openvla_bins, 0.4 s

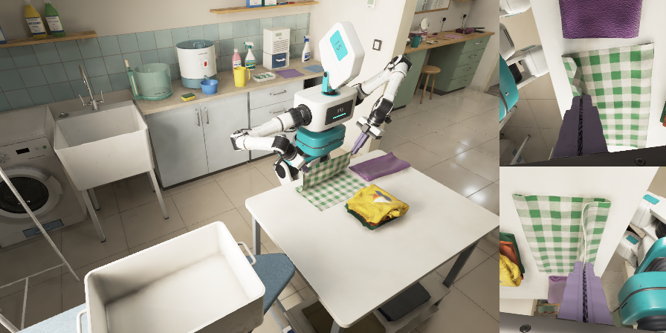R 262 13 1348, 54 39 75, -49 -58 65, 2. L 528 -78 1467, -33 76 56, 48 65 -59, 2. Base. Camera 952, -3 -82 -57

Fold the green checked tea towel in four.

141 155 121 130 122 131 1 140 154 123 131 126 127 0 128 128 128
